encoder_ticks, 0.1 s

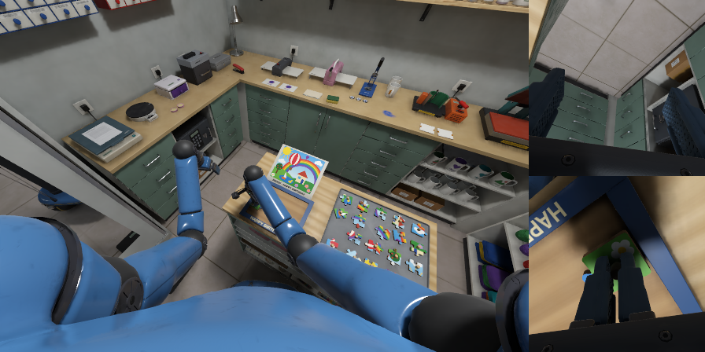R joints -36 28 70 0 -99 83, 505 88 53, 0 0 -100, 74 67 -1, 10. L joints 14 20 102 5 -102 -14, 590 324 168, 35 -1 -94, 3 100 0, 94. Torso joints 765. Base. Camera 104 7 822, 59 6 -81, 9 -100 0
1643,2367,2849,2047,924,2997,10,2210,2274,3211,2110,882,1890,94,765,0,0,2048

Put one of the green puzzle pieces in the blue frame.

1637,2361,2858,2047,920,3003,0,2210,2274,3212,2110,881,1890,94,765,0,0,2048
